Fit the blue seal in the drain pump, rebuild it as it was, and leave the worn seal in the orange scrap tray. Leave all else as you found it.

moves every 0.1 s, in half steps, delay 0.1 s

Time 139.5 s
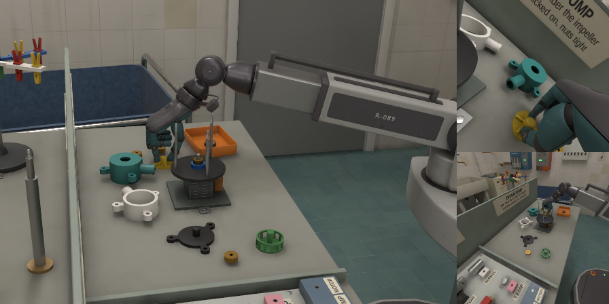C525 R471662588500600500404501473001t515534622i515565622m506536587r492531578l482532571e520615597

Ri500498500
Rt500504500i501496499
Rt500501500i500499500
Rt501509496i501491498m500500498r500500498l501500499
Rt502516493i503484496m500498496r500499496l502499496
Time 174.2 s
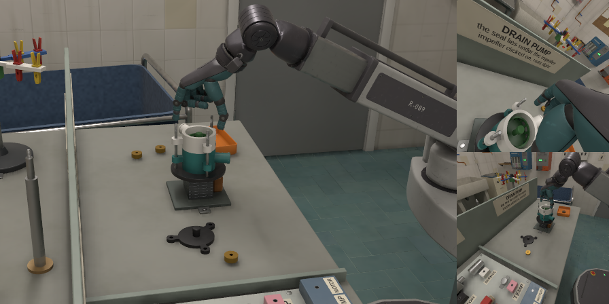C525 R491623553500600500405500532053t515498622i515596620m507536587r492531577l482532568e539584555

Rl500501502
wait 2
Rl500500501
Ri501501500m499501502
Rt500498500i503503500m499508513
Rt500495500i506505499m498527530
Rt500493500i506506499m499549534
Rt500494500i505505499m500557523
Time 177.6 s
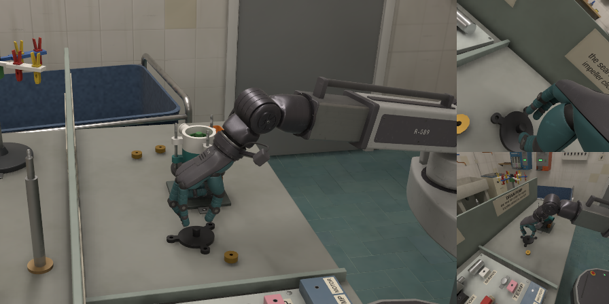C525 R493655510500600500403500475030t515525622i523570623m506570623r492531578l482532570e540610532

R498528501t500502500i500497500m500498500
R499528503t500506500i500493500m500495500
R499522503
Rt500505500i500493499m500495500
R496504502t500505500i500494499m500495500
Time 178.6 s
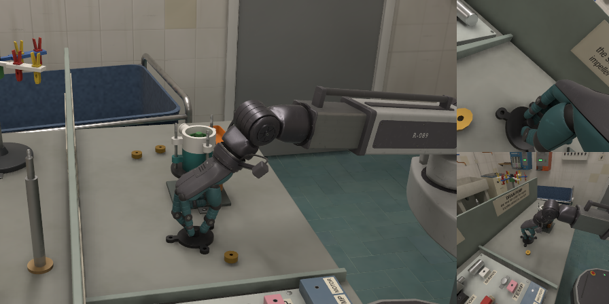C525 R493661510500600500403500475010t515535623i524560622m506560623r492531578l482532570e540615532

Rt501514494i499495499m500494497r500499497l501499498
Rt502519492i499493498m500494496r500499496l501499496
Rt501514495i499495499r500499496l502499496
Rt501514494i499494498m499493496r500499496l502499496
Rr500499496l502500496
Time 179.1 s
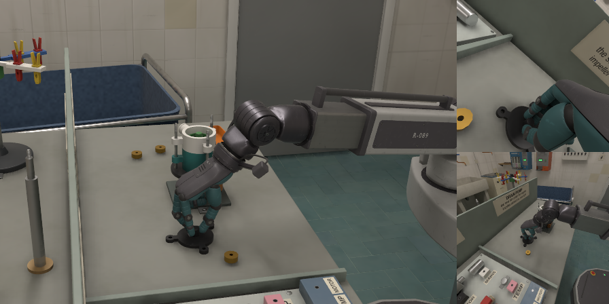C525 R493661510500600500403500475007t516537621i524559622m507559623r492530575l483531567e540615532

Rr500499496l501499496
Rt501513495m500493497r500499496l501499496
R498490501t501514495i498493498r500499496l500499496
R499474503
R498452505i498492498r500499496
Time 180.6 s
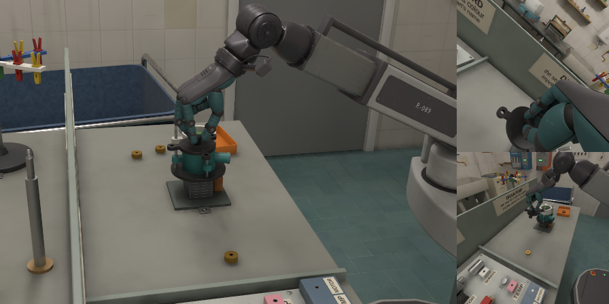C525 R492618526500600499403500474006t515537621i523559622m505558622r492529565l483531557e538578546

R496466596
R494488590
R496508575
R497524552
R497532529
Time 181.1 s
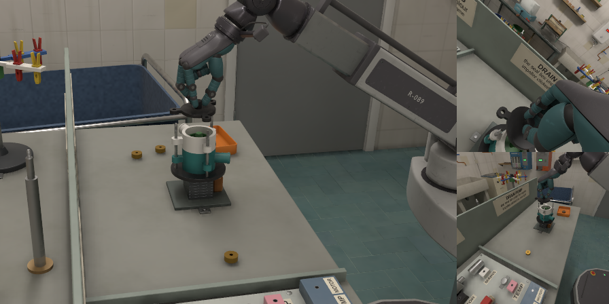C525 R492611549500600499404500473006t515537621i523559622m505558622r492529564l483531557e538573565

R499528514
hold
hold
hold
R501506502498496501500
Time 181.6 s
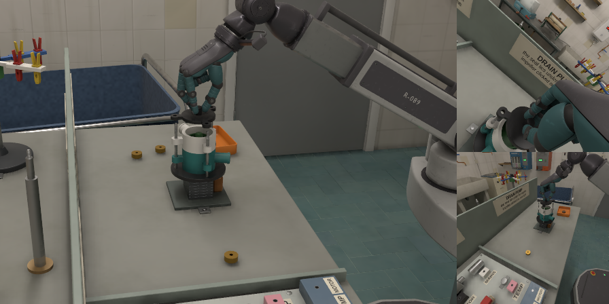C525 R492616553500600500404500473006t515537621i523559622m505558622r492529564l483531557e538578568

R501510502494494501500
R501514502
R499518503
R499520503
R498518501
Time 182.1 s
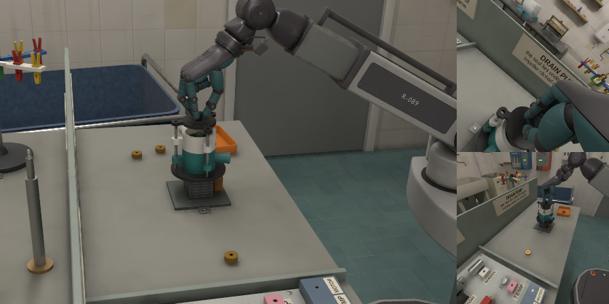C525 R492620553500600497404499471006t515537621i523559622m505558622r492529564l483531557e539581570

R498518501
R498518501
hold
hold
hold
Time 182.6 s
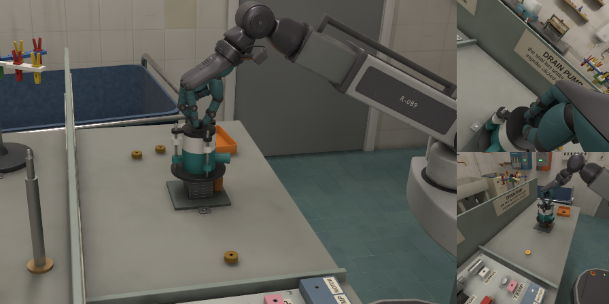C525 R492623553500600497404499471006t515537621i523559622m505558622r492529564l483531557e539584570

R499502503t501510497i499495499m500496499
R497504504t501500500i501500500m500499500r500500501
Rt500499500i500501500m500501500r499500500
R498500501r500500499
Rt500500499i499501500m500501499r500500499
Rt500499499i500501500m500501499
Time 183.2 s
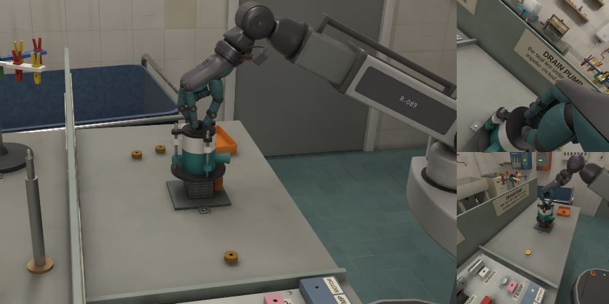C525 R492624553500600497404499471010t515535622i523560622m505559622r492529565l483531557e539585570

Rt500495500i500505501m500505500r500500501l500500501
R498498501t500490500i500510500m500511500r500500503l500500502
Ri500509500m501511501r499499506l500500509
Rm501506501r499501509l500500506
Rl499501509
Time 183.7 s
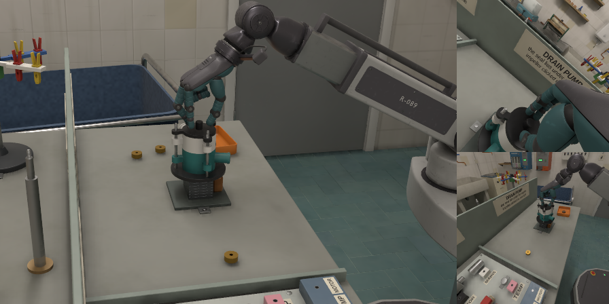C525 R492624553500600497404499471029t515526621i523569623m506570622r492528569l483531561e539585570

Rt500500501r499502505
R498498501t500498501i500502500m500501500r500502504l500502506
R499484498t500496500i500504500m500504500l500501502
R502472492l500501502
R507474476l500500502
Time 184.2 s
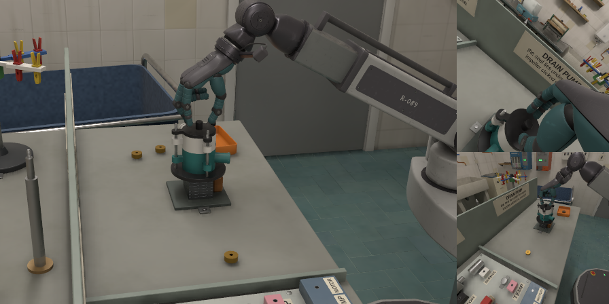C525 R492621552500600497404499471035t515523622i523573623m506573623r492531578l482532569e539583570

R512484455t500499500
R516504434502498499500
R521522418
R522538411500498500500
R524546410500498500500
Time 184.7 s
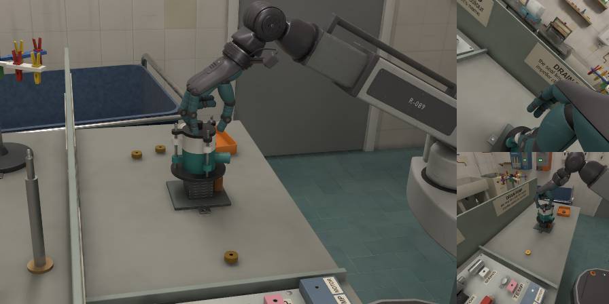C525 R497622536500600498405499470038t515521622i523574623m506574623r492531578l482532570e542582558

R524550414
R523554417500498500500
R521558418500496500500
R521560418
R520562420500498500500
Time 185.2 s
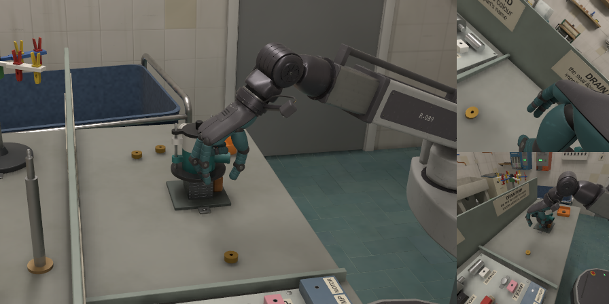C525 R503636512500600499405499468038t515521622i523574623m506574623r492531578l482532570e548594538

R520564425
R518564433500498500500
R516560441
R510550460
R506538478499498498500
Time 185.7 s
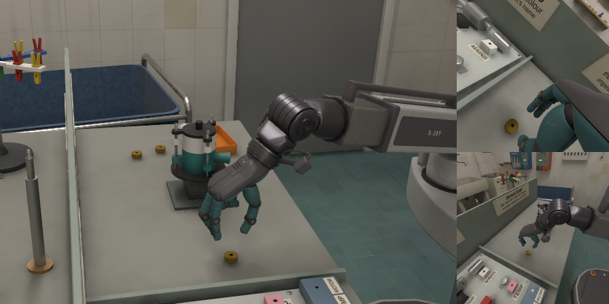C525 R509653494500600500406500467038t515521622i523574623m506574623r492531578l482532570e553608522

R502520492
R499506498500500500500
hold
hold
R497514504
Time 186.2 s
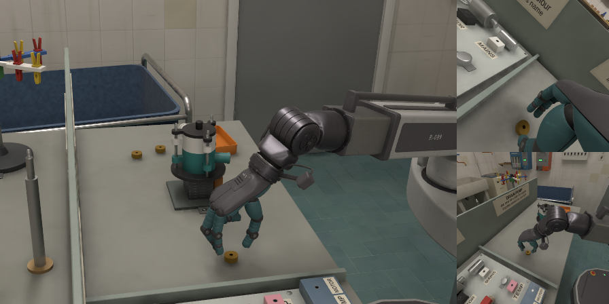C525 R509657491500600500406500466038t515521622i523574623m506574623r492531578l482532570e553612519

R497526504t500502500m500498500
R496528502t500505500i500496500m500495500
R498520501t500508500i500493500m500491500
R498512501t500511500i500490500m500490500
Rt500509500i500490500m500495500
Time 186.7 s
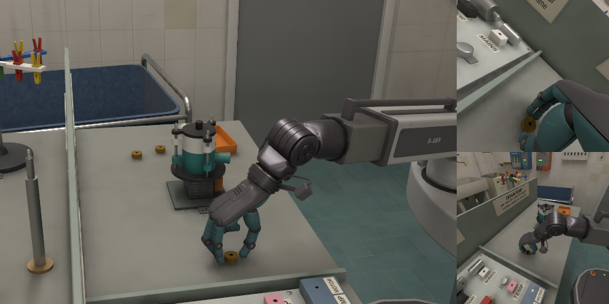C525 R509663492500600500406500466027t515526622i523570623m506568623r492531578l482532570e553616519

Rt500503500i500496500m500495500
Rt500497500i500496500m500500499
Rt501506498i500498499m500495498r500500499l501500500
Rt501514495i499495498m500493497r500499496l501500497
Rt502521493i499493498m499491497l502499496
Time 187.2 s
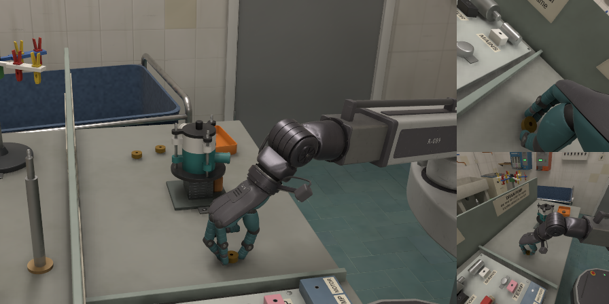C525 R509663492500600500406500466019t515529622i524563623m506564623r492531578l482532570e553617519

Rt502519493r500499496
Rt502517494i499492498m499490496r500499496l502499496
Rt501516494r500499496l501499496
Rr500499496l501499496
Rr500499496l501499496
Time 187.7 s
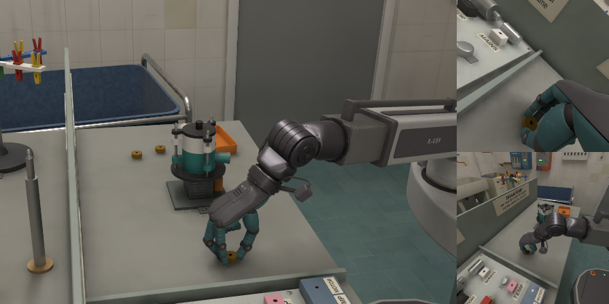C525 R509663492500600500406500466017t516532621i524563623m506564623r492530572l483530564e553617519

R497496504r500499496l501500497
R496482509
R496466518r500499496l500501498
R492448536500498500500
R486434553r500500496l500501498
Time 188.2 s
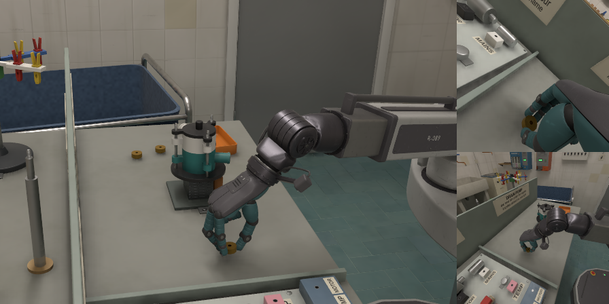C525 R509658494500600500406500466017t515532621i524563623m506564623r492528568l483530559e553614521

R481424565499496498500
R480422572
R480422577500498500500r499500497
R480424577500498500500
R479426578502496499500
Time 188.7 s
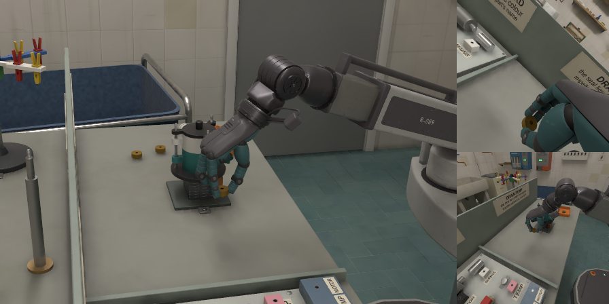C525 R504637512500600499407500464017t515532621i524563623m506564623r492529565l483531557e549598536

R478428580
R477430583500498500500
R477436583500496500500
R480452575
R483470561
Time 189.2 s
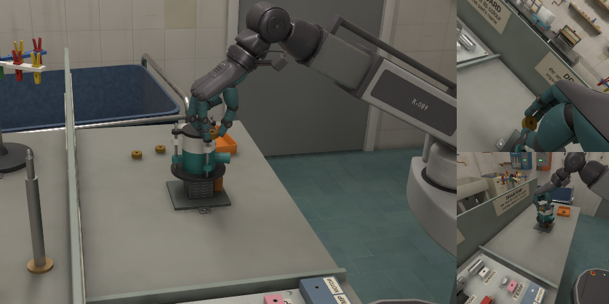C525 R498619534500600499408500461017t515532621i524563623m506564623r492528564l483531557e543581554

R489494542
R494512526t500515495i498491498
R495512512500498500500
hold
R498502501
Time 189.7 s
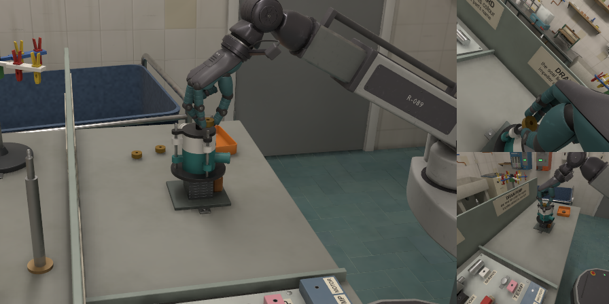C525 R496618542500600500409500460017t515531622i523563623m505564623r492528564l483531557e541580562

hold
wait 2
R498502501
R500508500
R500512500
R499514503
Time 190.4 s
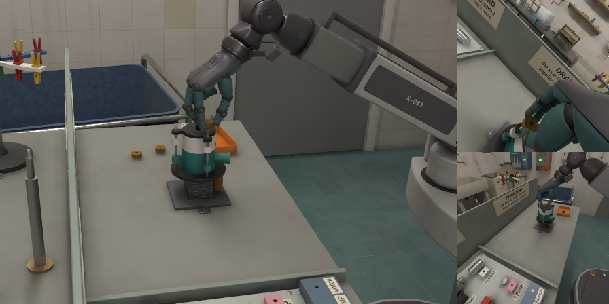C525 R497619542500600500408500460017t514531622i523563623m505564623r492528564l483531557e541581562

R499516503
R498516501t501512496i499494499m500493498
R498510501t500504499i500498500m500498500r500500499
Rt500499500i500501500m500501500r500500499l501500500
R498502501r499500500l500500499
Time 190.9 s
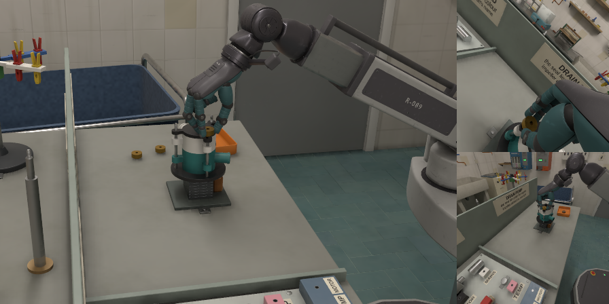C525 R497623541500600500409500460018t514531622i523563623m506565623r492528564l483531557e542584562

Rt500499500i500501500r499500500l500500501
Ri500501500m500501500r499500500l500500501
Rt500497500i500503500m500503500r501500500l500500501
R499498503t500496500i500504500m500505500
Rm500503500r500500499
Ri500503500r500501505l500500502
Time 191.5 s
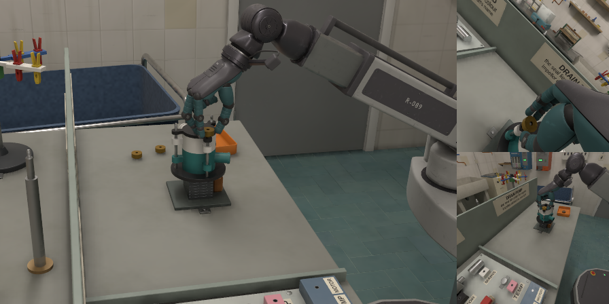C525 R497623541500600500408500460027t514526622i524567623m505570623r492528565l482531557e542584562

Rt501499500r499501506l501499506
Rm501500500l500501510
Ri500501500r499502508l500501507
R502500499r500501503
R518502483r500501503l500501502
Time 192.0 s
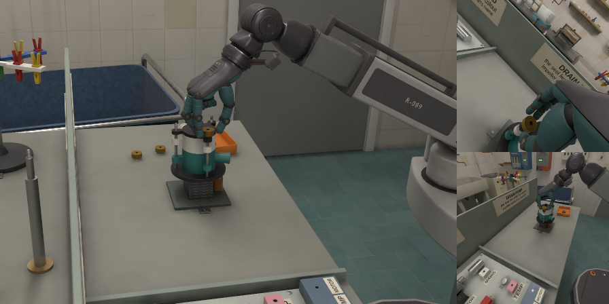C525 R497623541500600500408500460029t515525622i524570623m506570623r491530574l482531565e542584562

R530502476r500501503l500501502
R507502521l500501502
R471502568l500501504
R451502556m499494499
R455500509l500500503
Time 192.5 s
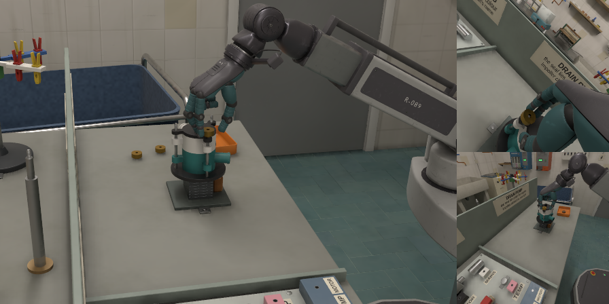C525 R497624546500600500409500459033t515525622i524574624m507572623r491531578l482532569e543584565

R488500449l500500501
R526500422m499500500l500500501
R545498448m500501500
R539500501t504505500
R508500557t501502500
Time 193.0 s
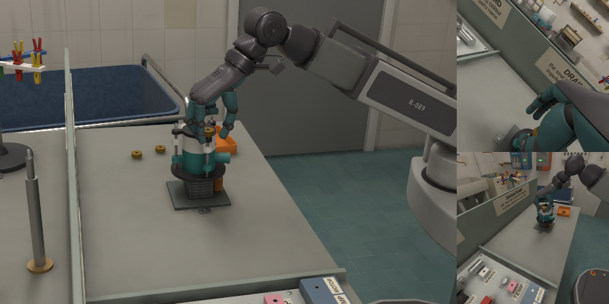C525 R499623536500600500408500460031t515524622i524570623m506570623r491532578l482532570e543584557

R473500583500500500500
R451500556m499495499
R455502509
R488500449
R525500420
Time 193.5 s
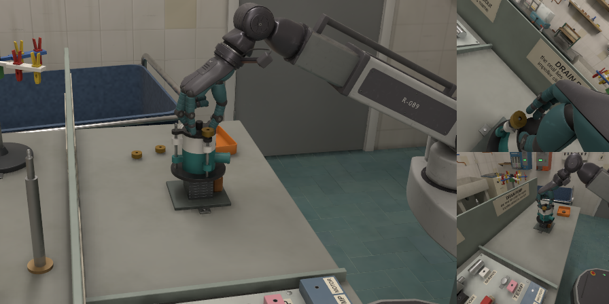C525 R493624545500600500409500460030t515525622i524570623m507570623r491532578l482532570e539584566

R545500448
R541500500
R507500555
R470500583
R452500558
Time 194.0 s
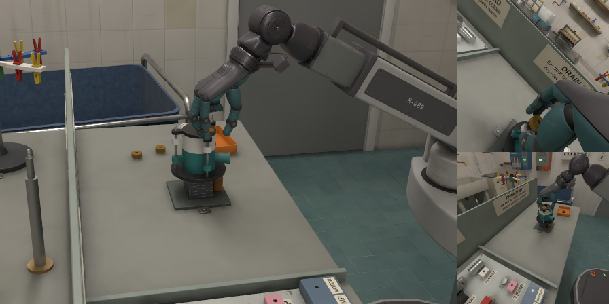C525 R499624542499600500409499459033t515525622i524571623m508576624r491532578l482532570e545585561

R456500508m499496499
R488500449m500499500
R523500421
R545500448
R541500500t504505499
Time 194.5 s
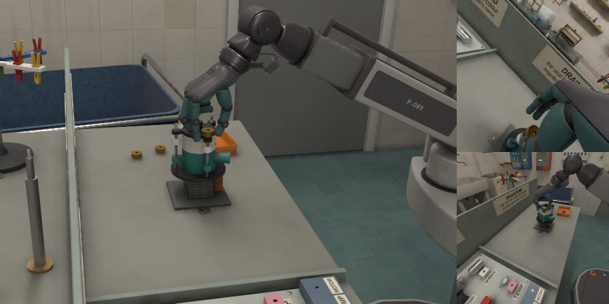C525 R497624536500600500409500460032t514523623i524570623m507570623r491532578l482532570e541584559

R507500555t501501500
R470500583
R452502558
R456502508
R488500449
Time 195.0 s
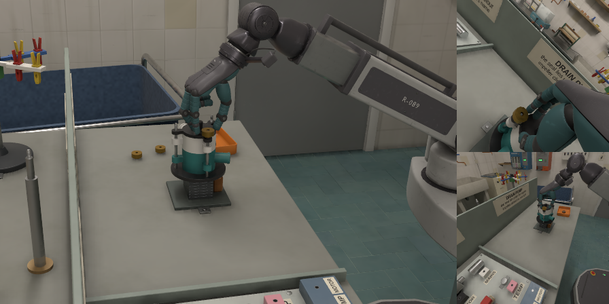C525 R494624547500600500409500460030t515525622i524571623m507570623r491532578l482532570e541584567

R525500420
R545500448
R540500498t503505499
R507500555
R471500584
